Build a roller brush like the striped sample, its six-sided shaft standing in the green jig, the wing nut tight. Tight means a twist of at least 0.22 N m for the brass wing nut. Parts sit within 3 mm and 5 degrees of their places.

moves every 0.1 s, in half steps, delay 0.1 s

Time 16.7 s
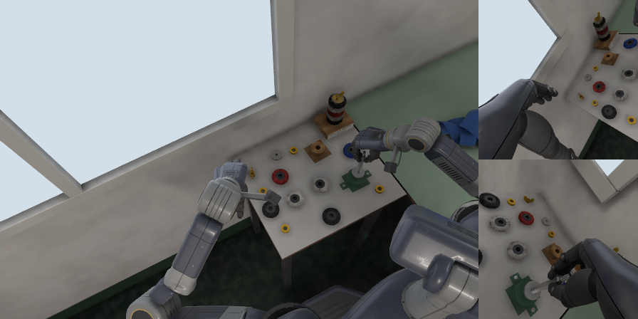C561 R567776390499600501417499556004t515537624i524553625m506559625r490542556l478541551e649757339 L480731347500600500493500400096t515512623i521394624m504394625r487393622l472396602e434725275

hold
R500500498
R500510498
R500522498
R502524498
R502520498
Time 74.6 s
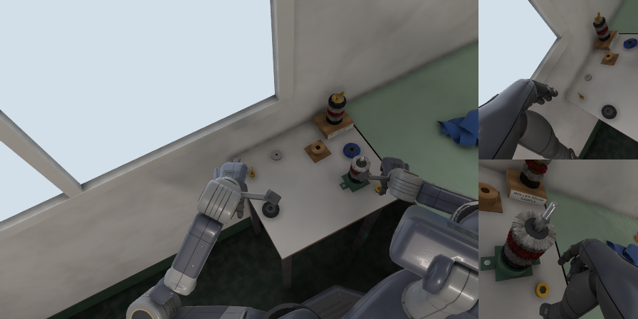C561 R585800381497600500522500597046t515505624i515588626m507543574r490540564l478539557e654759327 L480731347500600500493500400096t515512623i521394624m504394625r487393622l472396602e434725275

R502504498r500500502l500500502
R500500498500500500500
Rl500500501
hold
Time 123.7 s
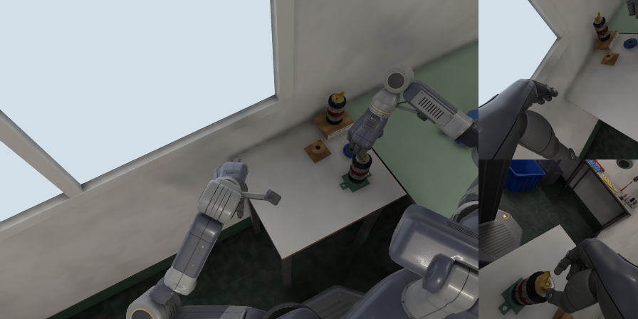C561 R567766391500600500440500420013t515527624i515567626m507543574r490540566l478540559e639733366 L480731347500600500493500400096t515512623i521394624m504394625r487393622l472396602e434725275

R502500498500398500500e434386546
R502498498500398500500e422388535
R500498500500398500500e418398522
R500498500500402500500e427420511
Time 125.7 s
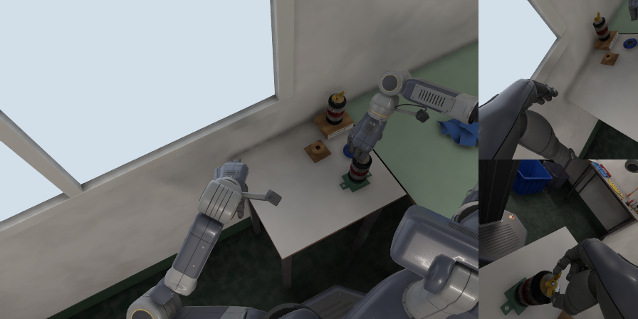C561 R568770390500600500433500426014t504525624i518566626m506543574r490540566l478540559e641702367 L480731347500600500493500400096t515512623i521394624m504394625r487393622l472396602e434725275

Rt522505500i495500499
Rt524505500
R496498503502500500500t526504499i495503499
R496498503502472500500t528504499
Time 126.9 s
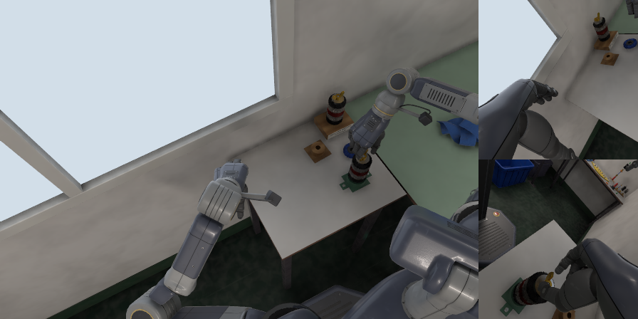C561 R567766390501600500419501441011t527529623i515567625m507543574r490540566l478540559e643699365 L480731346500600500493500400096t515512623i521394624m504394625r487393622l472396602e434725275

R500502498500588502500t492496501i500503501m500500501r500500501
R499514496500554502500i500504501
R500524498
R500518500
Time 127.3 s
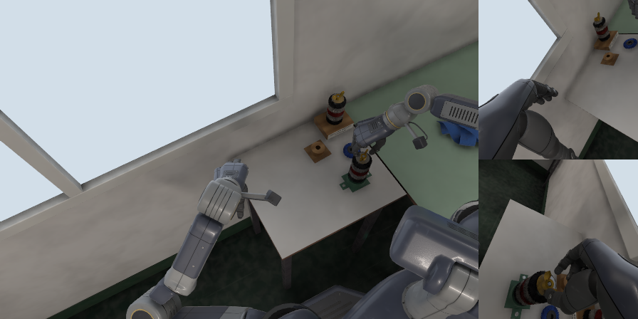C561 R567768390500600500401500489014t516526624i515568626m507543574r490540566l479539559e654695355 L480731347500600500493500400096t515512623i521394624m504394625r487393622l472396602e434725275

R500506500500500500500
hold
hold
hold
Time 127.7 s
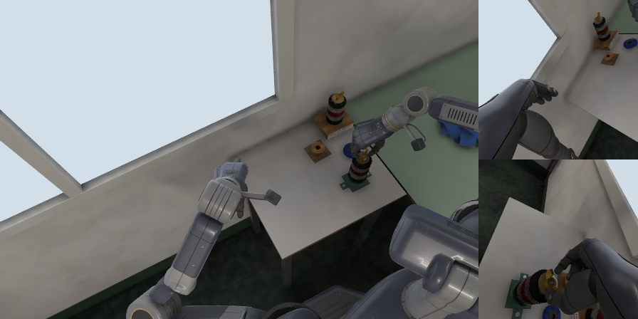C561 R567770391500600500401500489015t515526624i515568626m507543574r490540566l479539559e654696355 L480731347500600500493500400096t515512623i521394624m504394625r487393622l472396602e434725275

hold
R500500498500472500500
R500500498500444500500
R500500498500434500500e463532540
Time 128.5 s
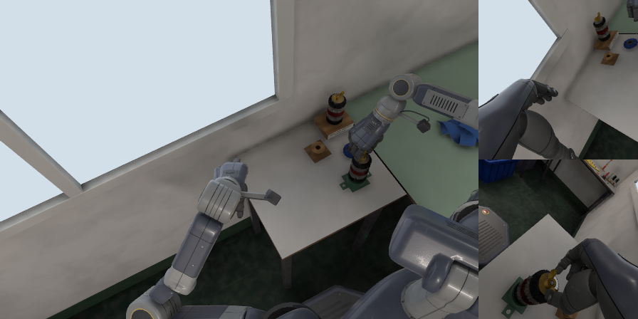C561 R567770391500600500419500442015t516525624i515568626m507543574r490540566l479539559e646704364 L480731347500600500493500400096t515512623i521394624m504394625r487393622l472396602e434725275

hold
R500496498t499496500i500504500
R500482498t499486500i500514500
R504464497t499478499i500520499e501478496
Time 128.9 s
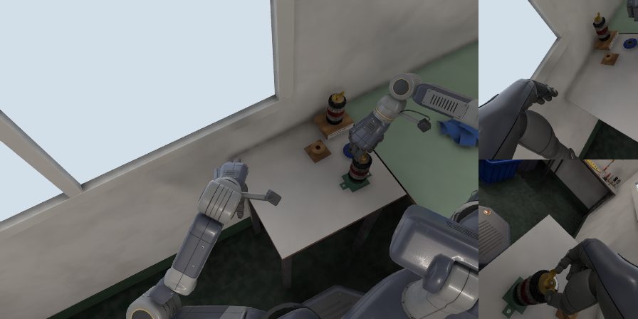C561 R567769391500600500419500442023t515520625i515574626m507543574r490540566l479539559e646704364 L480731347500600500493500400096t515512623i521394624m504394625r487393622l472396602e434725275

R522450501502502500500t500485500i500513500e514468484
R543444506502506500500t500494500i500505500e525470474
R568450508500508500500t500501500e537478462
R585460512500510500500e540486458
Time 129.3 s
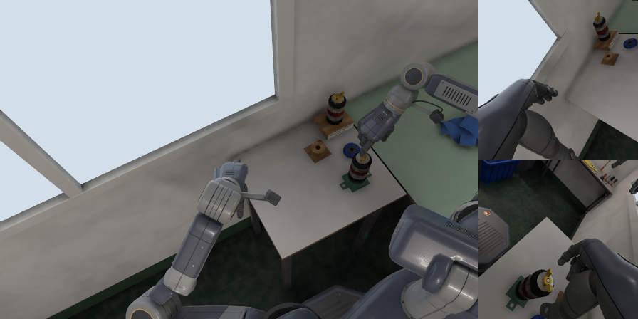C561 R574759391500600501417500444044t515506624i515587626m507543574r490540566l479540559e649698360 L480731347500600500493500400096t515512623i521394624m504394625r487393622l472396602e434725275

R587474514500512500500e536488458
R576486511498510500500e529496465
R545494504
R514498500500502498500
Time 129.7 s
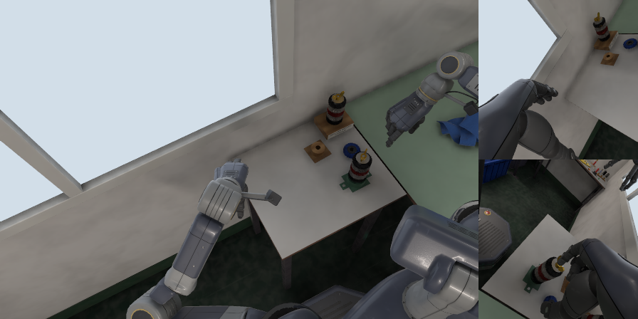C561 R592754394499600500413499451043t515507624i515587626m507543574r490540566l479540559e658696350 L480731347500600500493500400096t515512623i521394624m504394625r487393622l472396602e434725275

hold
hold
hold
hold
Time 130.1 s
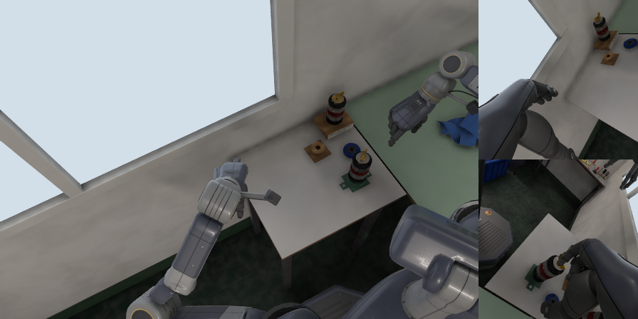C561 R592754394500600500413500451043t515507624i515587626m507543574r490540566l479540559e658696350 L480731347500600500493500400096t515512623i521394624m504394625r487393622l472396602e434725275

R499498496
R497498496
hold
hold
hold
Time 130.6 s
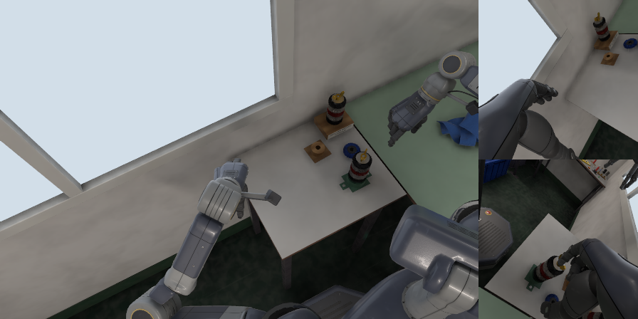C561 R592754394500600500413500451043t515507624i515587626m507543574r490540566l479540559e658696350 L480731347500600500493500400096t515512623i521394624m504394625r487393622l472396602e434725275

hold
hold
hold
hold
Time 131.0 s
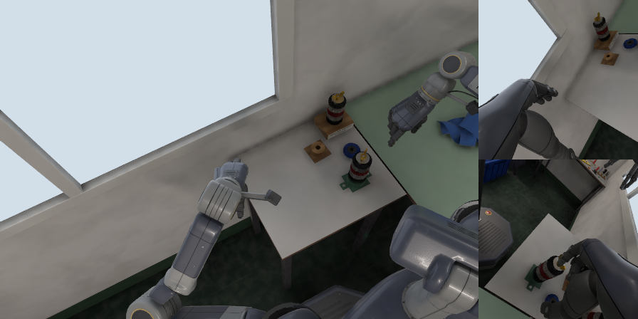C561 R592754394500600500413500451043t515507624i515587626m507543574r490540566l479540559e658696350 L480731347500600500493500400096t515512623i521394624m504394625r487393622l472396602e434725275

hold
hold
hold
hold
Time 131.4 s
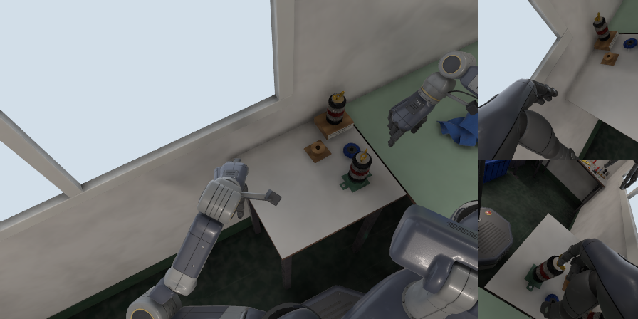C561 R592754394500600500413500451043t515507624i515587626m507543574r490540566l479540559e658696350 L480731347500600500493500400096t515512623i521394624m504394625r487393622l472396602e434725275

done
